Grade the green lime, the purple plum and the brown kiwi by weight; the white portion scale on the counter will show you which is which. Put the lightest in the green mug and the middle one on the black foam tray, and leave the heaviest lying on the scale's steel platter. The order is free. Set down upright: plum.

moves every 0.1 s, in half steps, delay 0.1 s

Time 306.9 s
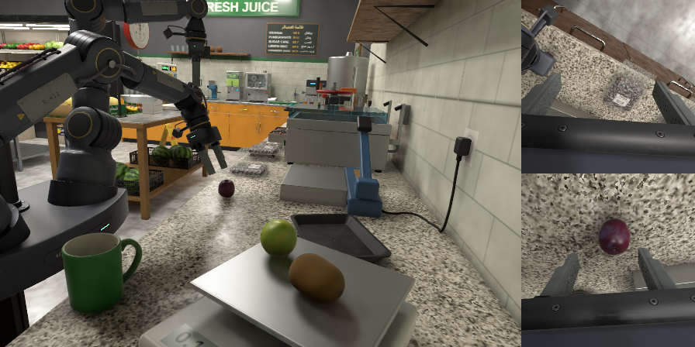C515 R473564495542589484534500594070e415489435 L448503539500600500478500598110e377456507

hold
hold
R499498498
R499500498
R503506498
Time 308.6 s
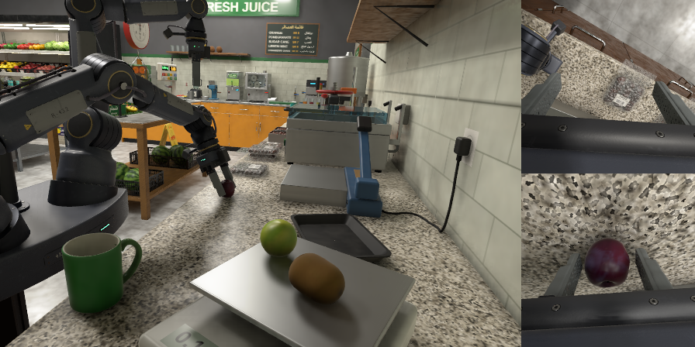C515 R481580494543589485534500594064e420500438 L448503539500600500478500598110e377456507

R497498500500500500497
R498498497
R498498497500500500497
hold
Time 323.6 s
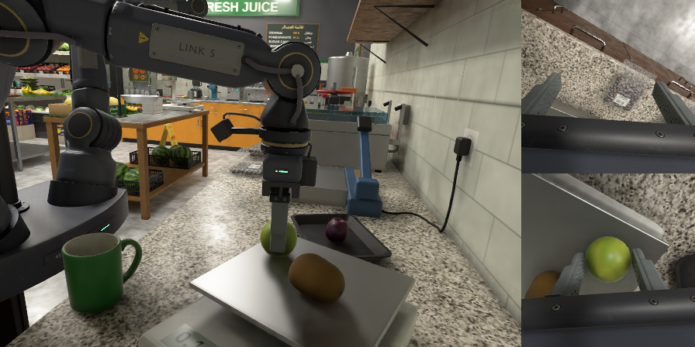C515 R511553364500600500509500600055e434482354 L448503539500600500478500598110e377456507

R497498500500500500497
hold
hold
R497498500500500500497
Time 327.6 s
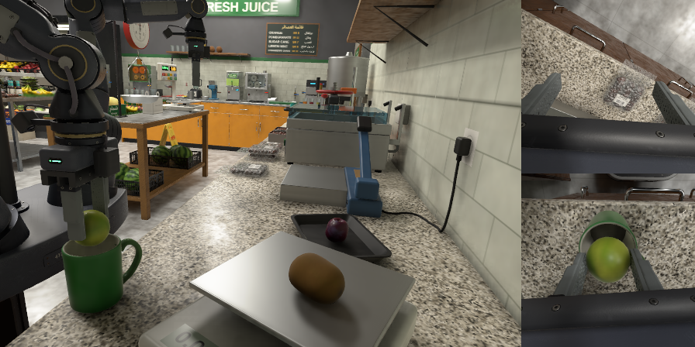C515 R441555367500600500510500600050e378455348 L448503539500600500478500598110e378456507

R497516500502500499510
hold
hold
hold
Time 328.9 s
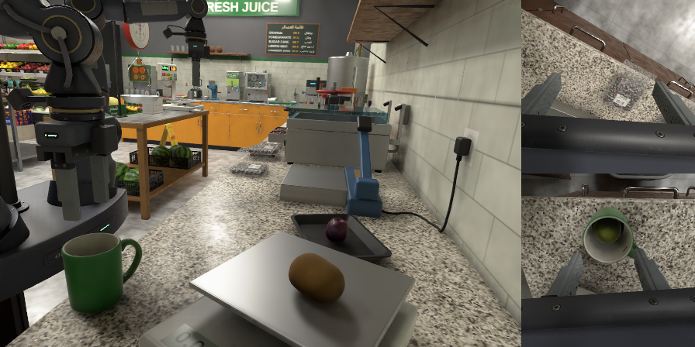C515 R441543367501600500510500600067e371454349 L448503539500600500478500598110e378456507

R499410498500500500528
R499434498
R497460500
R497482500
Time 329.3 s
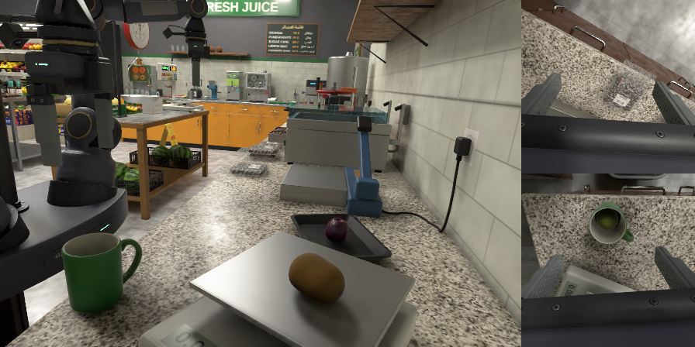C515 R441524367501600500510499600110e365454349 L448503539500600500478500598110e378456507

hold
R499500498
hold
hold
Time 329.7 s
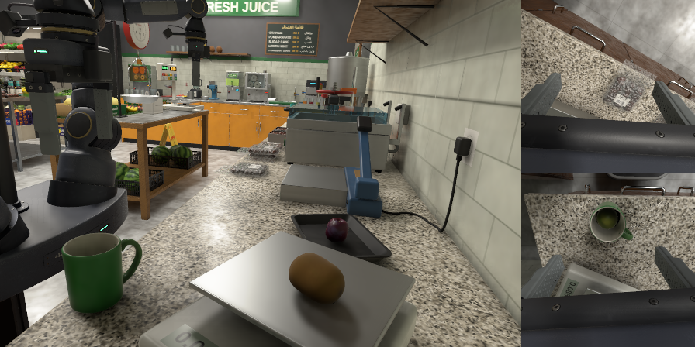C515 R441522367501600500509500600110e365454349 L448503539500600500478500598110e378456507

hold
hold
hold
hold
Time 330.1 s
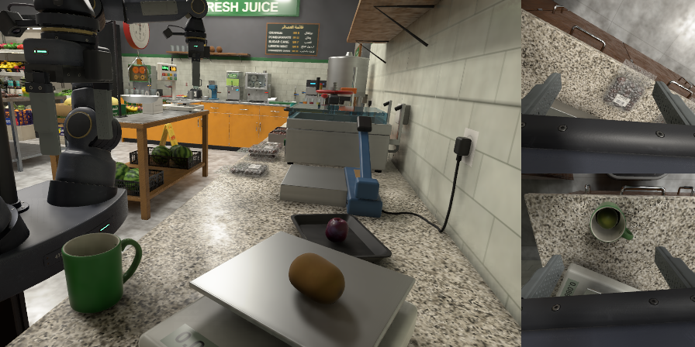C515 R441522367501600500510500600110e365454349 L448503539500600500478500598110e378456507

hold
hold
hold
hold
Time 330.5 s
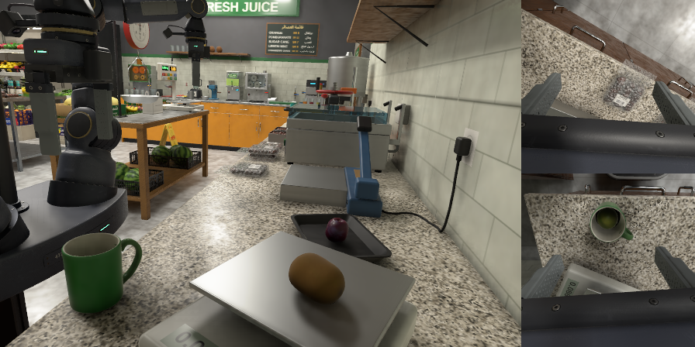C515 R441522367501600500510500600110e365454349 L448503539500600500478500598110e378456507

done
